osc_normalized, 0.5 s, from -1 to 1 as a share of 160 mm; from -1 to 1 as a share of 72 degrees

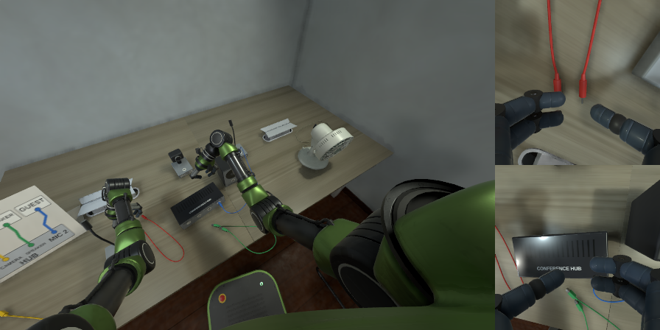R 618 51 960, 9 22 -97, 39 -90 -17, 26, tips 0 -22 129, 12 21 130, -12 21 131. L 571 444 807, 2 -4 -100, -62 78 -4, 27, tips 0 22 130, 12 -21 131, -12 -22 130. Base. Camera 108 -20 1630, 60 -18 -78, -28 -96 0

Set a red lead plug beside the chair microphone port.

[0.000, 0.000, 0.000, 0.000, 0.000, 0.000, 0.58, 0.000, 0.000, 0.000, 0.000, 0.000, 0.000, 0.000, 0.000, 0.000, -0.034, 0.025, -0.295, 0.006, -0.008, 0.045, 0.58, 0.000, 0.000, 0.000, 0.000, 0.000, 0.000, 0.000, 0.000, 0.000, 0.000, 0.000, 0.000]
